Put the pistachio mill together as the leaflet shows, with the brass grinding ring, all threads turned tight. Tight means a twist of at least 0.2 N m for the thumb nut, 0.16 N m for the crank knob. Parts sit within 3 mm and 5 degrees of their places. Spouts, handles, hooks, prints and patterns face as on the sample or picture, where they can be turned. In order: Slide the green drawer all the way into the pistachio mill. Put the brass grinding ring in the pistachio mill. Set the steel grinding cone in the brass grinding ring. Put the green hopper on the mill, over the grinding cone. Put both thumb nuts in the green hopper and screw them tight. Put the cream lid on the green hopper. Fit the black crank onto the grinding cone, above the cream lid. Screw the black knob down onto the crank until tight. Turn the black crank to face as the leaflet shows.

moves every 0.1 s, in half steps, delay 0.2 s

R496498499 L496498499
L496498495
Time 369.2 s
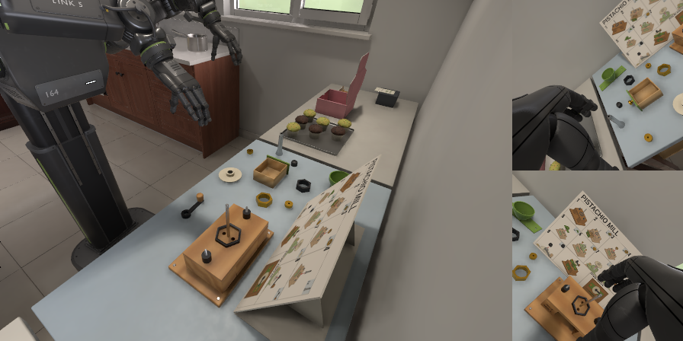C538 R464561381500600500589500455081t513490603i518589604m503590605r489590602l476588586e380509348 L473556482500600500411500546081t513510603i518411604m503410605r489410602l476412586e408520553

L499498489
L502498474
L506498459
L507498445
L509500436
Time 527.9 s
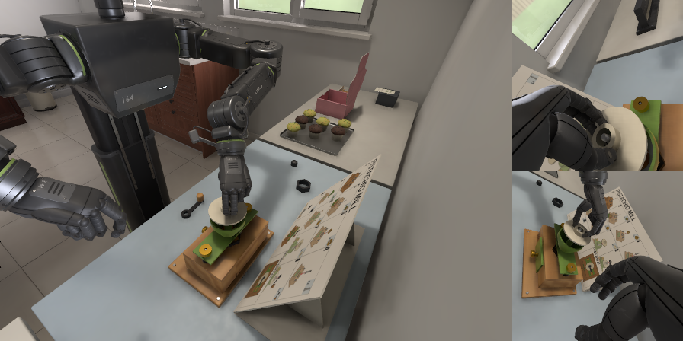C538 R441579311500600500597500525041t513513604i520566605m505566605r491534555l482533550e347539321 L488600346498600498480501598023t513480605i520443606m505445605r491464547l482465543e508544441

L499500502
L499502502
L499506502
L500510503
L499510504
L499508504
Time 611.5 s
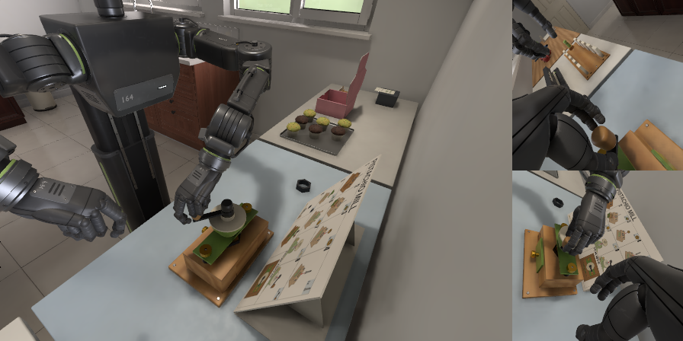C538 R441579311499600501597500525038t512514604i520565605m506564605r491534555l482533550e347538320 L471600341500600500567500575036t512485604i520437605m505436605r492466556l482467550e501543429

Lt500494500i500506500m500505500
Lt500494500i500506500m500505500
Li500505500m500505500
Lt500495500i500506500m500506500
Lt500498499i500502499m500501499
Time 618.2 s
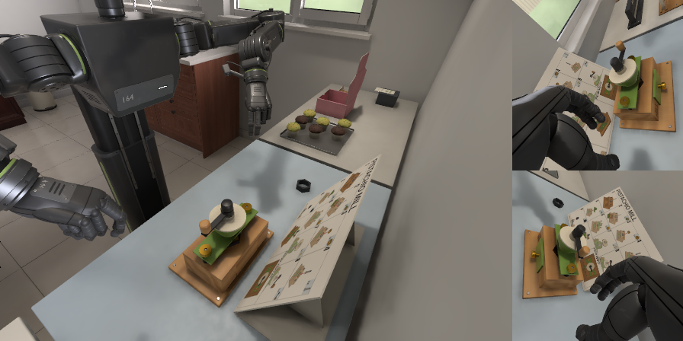C538 R441579311499600501597500525038t512514604i520565605m506564605r491534555l482533550e347538320 L501579401500600499485501599040t512487604i520435605m505434605r491466556l482467550e514530498

hold
hold
hold
hold
hold
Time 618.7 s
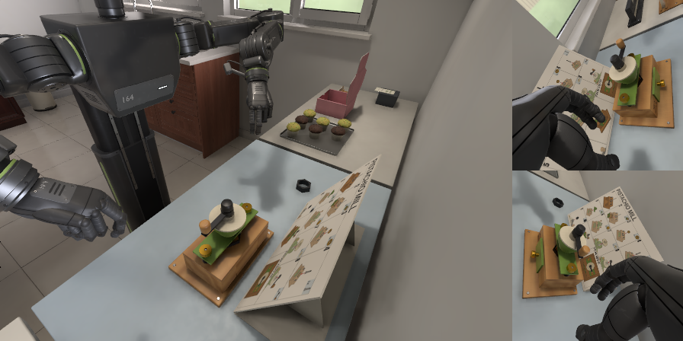C538 R441579311499600501597500525038t512514604i520565605m506564605r491534555l482533550e347538320 L501579403500600500485500599040t512487604i520435605m505434605r491466556l482467550e513530500

hold
hold
hold
hold
hold
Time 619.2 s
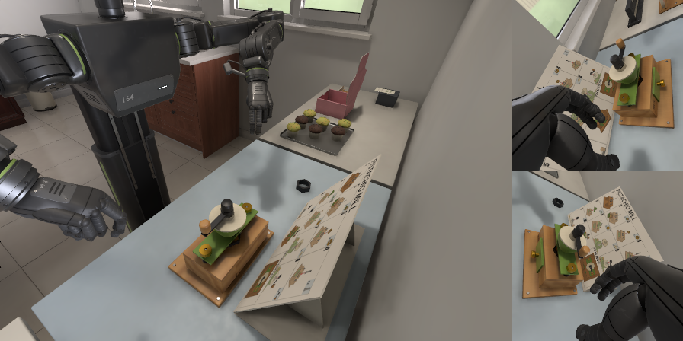C538 R441579311499600501597500525038t512514604i520565605m506564605r491534555l482533550e347538320 L501579403500600500485500599040t512487604i520435605m505434605r491466556l482467550e513530500

done
